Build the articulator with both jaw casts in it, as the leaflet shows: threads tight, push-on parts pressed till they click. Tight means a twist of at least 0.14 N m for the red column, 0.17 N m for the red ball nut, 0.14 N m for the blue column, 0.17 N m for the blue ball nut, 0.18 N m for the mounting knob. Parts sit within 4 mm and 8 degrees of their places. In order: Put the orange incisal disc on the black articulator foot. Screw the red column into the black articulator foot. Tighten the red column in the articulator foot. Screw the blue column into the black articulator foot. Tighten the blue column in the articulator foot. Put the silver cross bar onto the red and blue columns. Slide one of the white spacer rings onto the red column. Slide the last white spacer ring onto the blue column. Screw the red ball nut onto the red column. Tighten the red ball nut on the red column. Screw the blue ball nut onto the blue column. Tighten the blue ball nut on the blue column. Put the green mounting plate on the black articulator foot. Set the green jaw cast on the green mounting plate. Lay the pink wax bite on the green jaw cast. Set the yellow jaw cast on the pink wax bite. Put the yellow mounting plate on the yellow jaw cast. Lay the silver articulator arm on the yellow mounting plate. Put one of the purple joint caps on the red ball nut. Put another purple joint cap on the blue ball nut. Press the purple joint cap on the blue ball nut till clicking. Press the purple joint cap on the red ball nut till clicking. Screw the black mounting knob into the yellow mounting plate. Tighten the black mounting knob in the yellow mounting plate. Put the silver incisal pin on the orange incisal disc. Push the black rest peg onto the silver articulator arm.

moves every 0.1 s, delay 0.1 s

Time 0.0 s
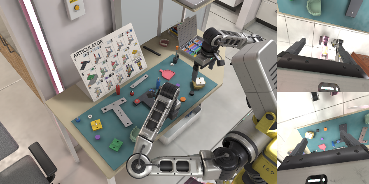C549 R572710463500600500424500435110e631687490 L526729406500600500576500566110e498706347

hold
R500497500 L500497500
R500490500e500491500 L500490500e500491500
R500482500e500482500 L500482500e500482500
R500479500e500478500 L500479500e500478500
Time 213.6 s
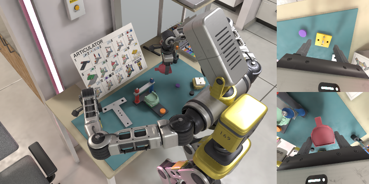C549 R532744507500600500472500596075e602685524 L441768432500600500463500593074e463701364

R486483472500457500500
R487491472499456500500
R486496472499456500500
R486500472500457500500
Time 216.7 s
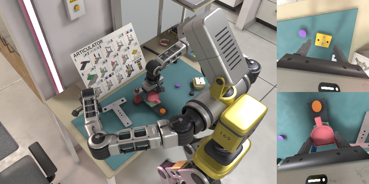C549 R514760468500600500426500433075e572696511 L441768432500600500463500593074e463702364

hold
hold
R501500500500500500511
hold
R500500500
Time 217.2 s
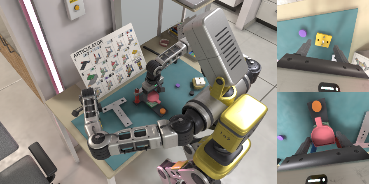C549 R514760468500600500426500433086e572696511 L441768432500600500463500593074e463702364

hold
R500499500
R501492500
R502484501500502500500
R507482504500508500500
R515486507500514500504
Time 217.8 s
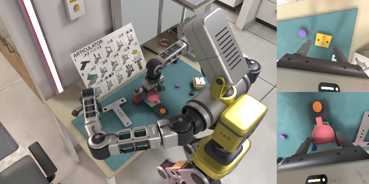C549 R515756469500600500424500435086e574693512 L441768432500600500463500593074e463702364

R522492511500520500500
R528497514500526500500
R536500518499533500500
R543501521499540499500
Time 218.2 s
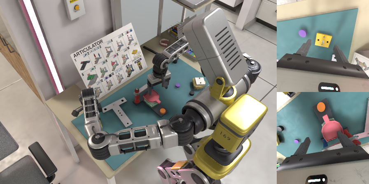C549 R526753474499600500407500464090e586692519 L441768432500600500463500593074e463702364

R547503523500544499500
R549505524500545499500
R549506524500545499500e556500511
R549507524500545499500e558500506
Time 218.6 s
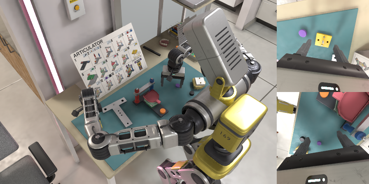C549 R546754484500600500404500529090e609693526 L441768432501600500463500593074e463701364

R548507524500545500500e560502500
R547507523500544499500
R542505520500539499500
R536505517500533499500
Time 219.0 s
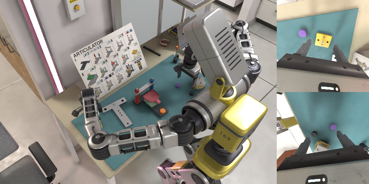C549 R567757495500600499443500582090e635694524 L441768432500600500463500593074e463702364

R530505515500528499500
R526505513500524499500
R522505511501521500500
R519505509501518500500
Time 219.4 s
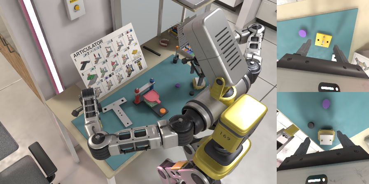C549 R580759501500600499481501598090e650695519 L441768432500600500463500593074e463702364

R513504506500512499500
R507503504500506499500
R502502502500502500500
hold
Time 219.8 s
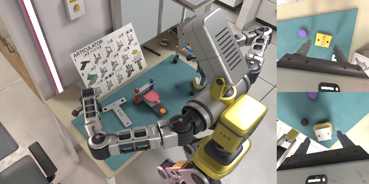C549 R585761503500600500496500600090e655696517 L441768432500600500463500593074e463702364

R500500500500500500500
hold
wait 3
R501509500
R501519501
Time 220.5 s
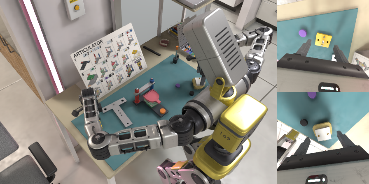C549 R585762504500600500497500600090e655696517 L441768432500600500463500593074e463702364

R501525500
R500525500e496502503
R500518500e495502502
R500510500e497502501
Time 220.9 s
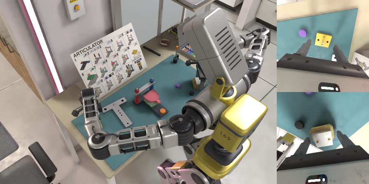C549 R585772504500600500496500600090e653698518 L441768432500600500463500593074e463701364

R500505500
hold
hold
R500500500500500500460
R500500500500500500460
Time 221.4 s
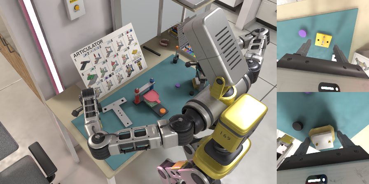C549 R585773504500600500496500600090e653698518 L441768432500600500463500593074e463701364

R500500500500500500460
R500500500500500500490
R500500500500500500490
R500500500500500500490
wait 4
R500492500
R500485500
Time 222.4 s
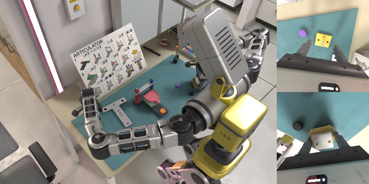C549 R585773504500600500497500600072e653698517 L441768432500600500463500593074e463701364

R498481499500501500500
R494481497500502500500
R489485495500503500500
R485489493500505500500
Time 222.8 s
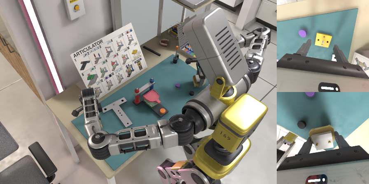C549 R582765502500600500499500600072e652696518 L441768432500600500463500593074e463701364

R482491491500506500500
R481492491500507500500
R481492491500507500500
R481492491500507500500
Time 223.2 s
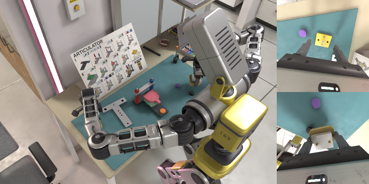C549 R575762499500600500508500600072e642696522 L441768432500600500463500593074e463701364

R478491489500508500500
R473490486500509500500e464494509
R465487482500512500500
R458484479500515500500 L500500500
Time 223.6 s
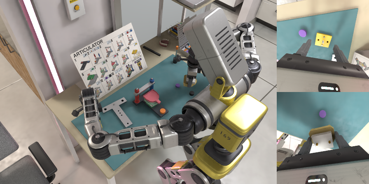C549 R562757492500600500524500597072e626694526 L441768432500600500463500593074e463701364

R454482477500516500500
R453482477500516501500
R454482477500516501500
R456483478500516500500e450489488
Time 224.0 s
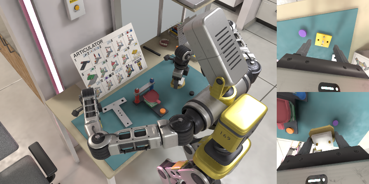C549 R545750483500600500544500590072e601692524 L441768432500600500463500593074e463701364

R462485481500513500500e459488487
R470488485500511501500
R477491488500509501500
R480493491500507501500
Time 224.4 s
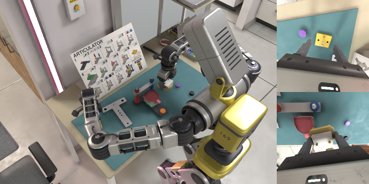C549 R530744476500600500561500579072e586688519 L441768432500600500463500593074e463702364

R481494491500506500500
R481494491500506500500
R481495490500507500500
R482498490500507500500
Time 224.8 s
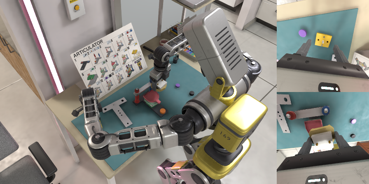C549 R521742471500600500568500573072e578686514 L441768432500600500463500593074e463702364

R485503492500505501500
R488507495500504501500
R493508497
R497507498500501500500
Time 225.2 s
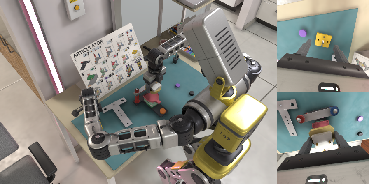C549 R515744468500600500574500568072e573688511 L441768432500600500463500593074e463702364

R500504500
hold
hold
hold
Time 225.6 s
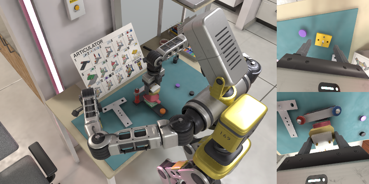C549 R515745468500600500574500567072e573688511 L441768432500600500463500593074e463702364

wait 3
R500506500
R500514499
R500519499
R500519499
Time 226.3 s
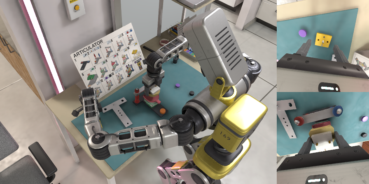C549 R515752468500600500574500567072e573691511 L441768432500600500463500593074e463702364

R500515500
R500511499
R500507500
R500504500
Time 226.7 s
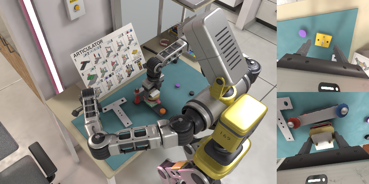C549 R515756468500600500574500567072e572694511 L441768432500600500463500593074e463702364

hold
hold
L500507500
R500501500500500500510 L499514500
L499518500
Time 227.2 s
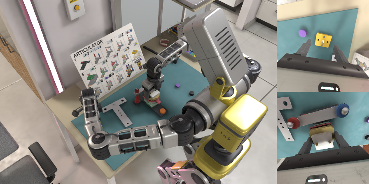C549 R515756468500600500574500567072e572694511 L441770432500600500463500593074e463703364

R500499500 L500517500
R500490500 L500512500
R501480500 L500507500
R502475501
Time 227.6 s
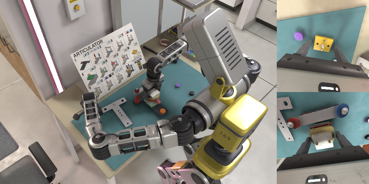C549 R515753468500600500574500567082e573692511 L441776432501600500463500593074e463705365

R504474503 L500501500500500501460
R509479509 L500500500500500501460
R515485513500500499463 L500500500500500500460
R518492515 L500500500500500500490
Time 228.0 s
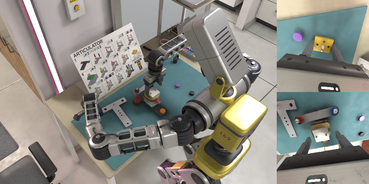C549 R518743470500600500574500567082e577687514 L441776432500600500463500593055e463705365

R518497515 L500500500500500500490
R517500514 L500500500500500500490
R515501513
R514501512
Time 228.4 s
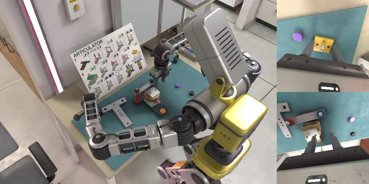C549 R525742477500600500574500567045e585687519 L441776432500600500463500593055e463705365

R514501512
R515504512
R516508513
R518515515
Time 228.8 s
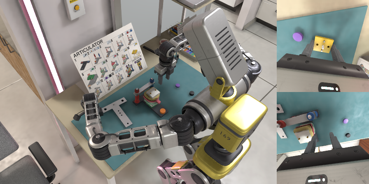C549 R532743482500600500574500567045e593688522 L441776432500600500463500593055e463705365

R520520517
R521523518
R522525519
R525528521
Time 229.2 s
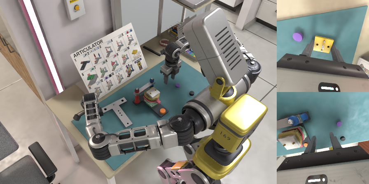C549 R540752490500600500574500567045e605693525 L441776432500600500463500593055e463705365

R528530523e535509504
R525527520
R519520516
R512513510
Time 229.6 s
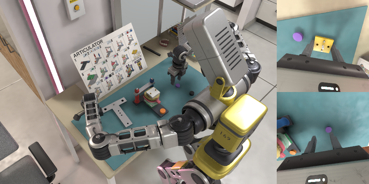C549 R551764499500600500574500567045e618697526 L441776432500600500463500593055e463705365

R507507506
hold
hold
hold
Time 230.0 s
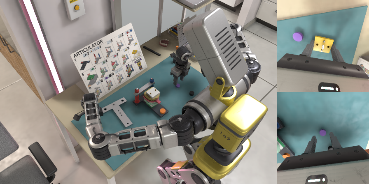C549 R554767501500600500574500567045e620698526 L441776432500600500463500593055e463705365

L501491500
L503483501500501500500
R500500500 L508480504500504500500
L513481507500506500500
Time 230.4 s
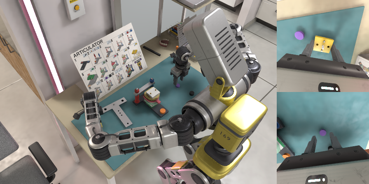C549 R554767501500600500574500567045e620698526 L442772432500600500464500593055e463703364

L519483509500509500500
L524484511500511500500e499493504
L531481515500515500500e498491509
L538478518500518499500
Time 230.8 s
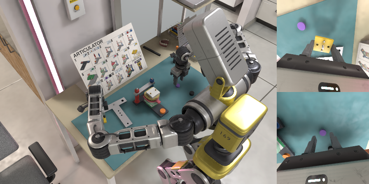C549 R554767501500600500574500567045e620698526 L453763438499600501482499598055e463700366

L542476519499519499500
L543474520500520500500
L543475520500520500500
L543475520500520499500
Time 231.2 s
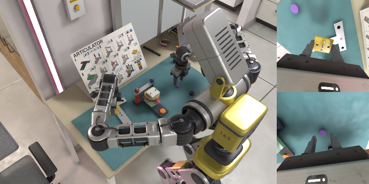C549 R554767501501600500574500567045e620698526 L469753445499600500508500600055e462697375

L544476521500520499500
L544477521500520500500e502488534
L544480521500520500500e506487538
L545484521500521500500
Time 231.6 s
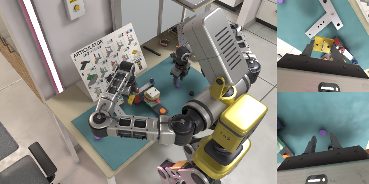C549 R554767501501600500574500567045e620698526 L488743454500600500538500593055e463693389

L544489520500521500500
L540493519500518499500
L530497514500514499500
L521499510500510500500
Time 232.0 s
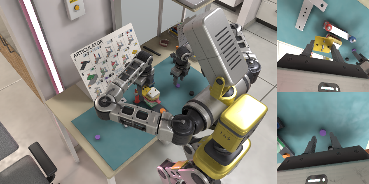C549 R554767501501600500574500567045e620698526 L506739463500600500563500578055e467691404

L515500507500507500500
L512500506500505500500
L511501505500505499500
L510502505501505500500
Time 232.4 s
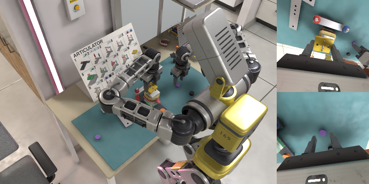C549 R554767501501600500574500567045e620698526 L513739466500600500571500571055e470692410

L507504503501503500500
L504505502500502500500
hold
hold
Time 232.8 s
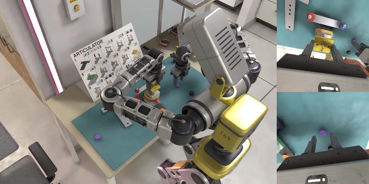C549 R554767501500600500574500567045e620698526 L516740467500600500574500567055e471692411

hold
hold
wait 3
L500509499
L500517499
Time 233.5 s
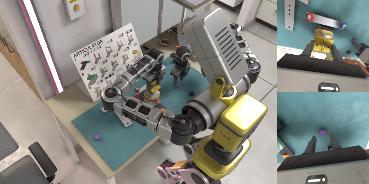C549 R554767501500600500574500567045e620698526 L516742467500600500574500567055e470693411

L500518499
L500513500
L500509500
L500506500
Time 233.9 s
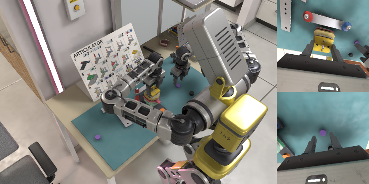C549 R554767501500600500574500567045e620698526 L516748467500600500574500567055e470697411

L500503500
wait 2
L500501500
L500501500500500500511
hold
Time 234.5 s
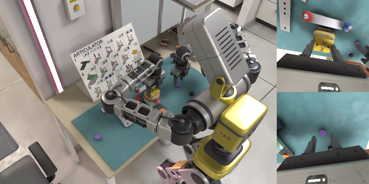C549 R554767501500600500574500567045e620698526 L516749467500600500574500567059e470697411

hold
hold
L500498500
L500490500e500490501
L499482500e500487500
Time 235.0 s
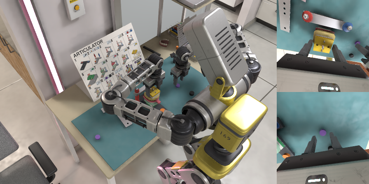C549 R554767501501600500574500567045e620698526 L516748467500600500574500567066e470695411

L497478500
L495478499500501500494
L491484498
L486490497500501500500
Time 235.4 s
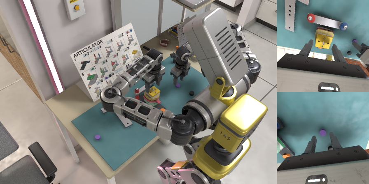C549 R554767501500600500574500567045e620698526 L514739467500600500575500567060e470691410

L483495496
L480498496500502500500
L473501495500503500500
L466503494500503500500
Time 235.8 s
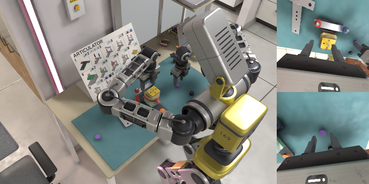C549 R554767501500600500574500567045e620698526 L506737465500600500576500565060e467691403

L465503493500502500500
L469503494499502500500
L475504495499502500500
L480504496500502500500
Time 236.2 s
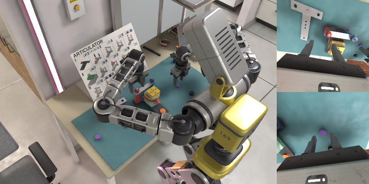C549 R554767501500600500574500567045e620698526 L492738462500600500579500562060e464693395

L482504497
L482504497500502501500
L483507497
L484512497500501500500e498502492
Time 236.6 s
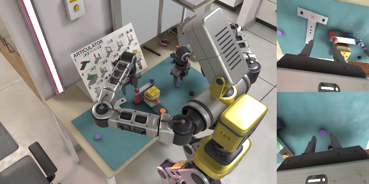C549 R554767501500600500574500567045e620698526 L484740461500600500580500560060e463694392

L483522496500501500500
L481532496500502500500
L478540496500502500500
L477542496500502500500
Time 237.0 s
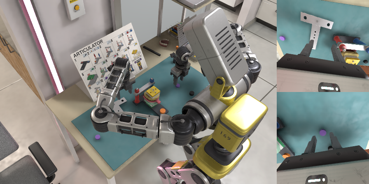C549 R554767501500600500574500567045e620698526 L474754459500600500582500558060e463699388

L480537496
L484528497501501501500
L490517498501501501500
L495509498
